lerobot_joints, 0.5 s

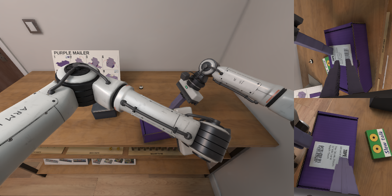R joints 78 28 -80 68 -73 78 -71, 533 -66 92, -14 48 -86, 95 30 1, 0. L joints 89 -7 -100 103 51 -103 35, 438 -65 124, 66 13 -74, -71 -22 -67, 14. Torso joints 392. Base. Head 6 43. Camera 151 8 527, 73 7 -68, 10 -99 0
{"right_j1.pos": 77.6, "right_j2.pos": 27.6, "right_j3.pos": -79.9, "right_j4.pos": 68.2, "right_j5.pos": -73.5, "right_j6.pos": 78.5, "right_j7.pos": -70.9, "right_grip.pos": 0, "left_j1.pos": 88.9, "left_j2.pos": -7.0, "left_j3.pos": -100.3, "left_j4.pos": 103.3, "left_j5.pos": 50.8, "left_j6.pos": -103.3, "left_j7.pos": 35.2, "left_grip.pos": 11, "t1.pos": 392.0, "forward.pos": 0.0, "left.pos": 0.0, "turn_left.pos": 0.0, "pan.pos": 5.8, "tilt.pos": 42.9}

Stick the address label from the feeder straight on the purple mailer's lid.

{"right_j1.pos": 77.1, "right_j2.pos": 27.2, "right_j3.pos": -80.3, "right_j4.pos": 67.7, "right_j5.pos": -73.8, "right_j6.pos": 78.1, "right_j7.pos": -71.1, "right_grip.pos": 0, "left_j1.pos": 88.7, "left_j2.pos": -3.7, "left_j3.pos": -102.9, "left_j4.pos": 94.3, "left_j5.pos": 49.9, "left_j6.pos": -96.3, "left_j7.pos": 27.7, "left_grip.pos": 0, "t1.pos": 391.2, "forward.pos": 0.1, "left.pos": -0.1, "turn_left.pos": 0.0, "pan.pos": 5.8, "tilt.pos": 42.9}
